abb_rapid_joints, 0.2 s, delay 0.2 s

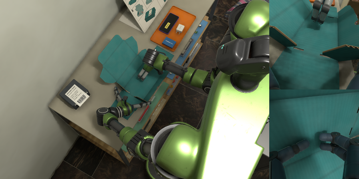R joints -1 -5 89 -18 -78 -79, 456 -192 809, 18 38 -91, 3 92 39, 19, tips 0 -18 128, 12 18 131, -12 18 131. L joints -10 16 42 59 -97 -20, 445 -59 822, 14 -87 -47, -99 -16 0, 126, tips 0 103 127, 12 -102 129, -12 -102 129. Torso joints 748. Base. Camera 83 360 2325, 23 -28 -93, -84 -54 -5
T_ROB_R: MoveAbsJ [-1.4,-5.2,89.0,-18.0,-78.1,-78.8], vmax, fine, tool0;
T_ROB_R: g_MoveTo 18.6;
T_ROB_R: Set_thumb [0.0,-17.8,128.2];
T_ROB_R: Set_index [11.5,18.0,130.8];
T_ROB_R: Set_middle [-11.5,18.0,130.8];
T_ROB_L: MoveAbsJ [-10.4,16.1,41.8,59.5,-97.4,-19.7], vmax, fine, tool0;
T_ROB_L: g_MoveTo 126.1;
T_ROB_L: Set_thumb [0.0,103.2,126.6];
T_ROB_L: Set_index [11.5,-102.0,128.9];
T_ROB_L: Set_middle [-11.5,-102.2,128.7];
Set_torso [748.4];
Set_base [0.0,0.0,0.0];

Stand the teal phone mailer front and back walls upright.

T_ROB_R: MoveAbsJ [-0.9,-5.1,87.0,-17.3,-76.4,-79.0], vmax, fine, tool0;
T_ROB_R: g_MoveTo 41.0;
T_ROB_R: Set_thumb [0.0,-40.1,137.3];
T_ROB_R: Set_index [11.5,18.3,130.6];
T_ROB_R: Set_middle [-11.5,18.3,130.6];
T_ROB_L: MoveAbsJ [-11.9,26.4,25.0,58.0,-95.2,-26.1], vmax, fine, tool0;
T_ROB_L: Set_thumb [0.0,102.7,127.0];
T_ROB_L: Set_index [11.5,-101.9,128.7];
T_ROB_L: Set_middle [-11.5,-102.1,128.6];
Set_torso [747.4];
Set_base [0.0,0.1,0.0];
